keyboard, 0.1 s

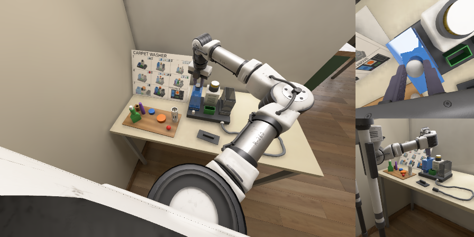R 119 424 572, 9 98 16, 84 1 -54, 29. Base. Camera 1379, 0 80 60, 100 0 0

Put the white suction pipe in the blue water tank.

> x3
